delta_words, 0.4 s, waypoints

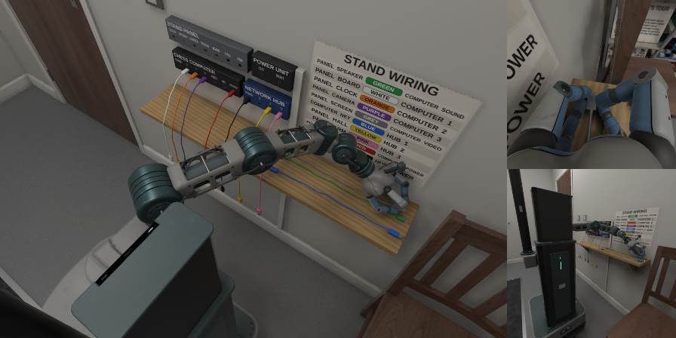R 449 887 543, 73 60 -33, -68 57 -47, 20, tips 0 -14 157, 21 0 125, 0 26 158, -25 0 160. Base. Camera 1693, 0 80 61, 100 0 0

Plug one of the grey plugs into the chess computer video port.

R right 1 up 7 near 31 cw 6 close 3i500500500m499497500r503500499 B500500500
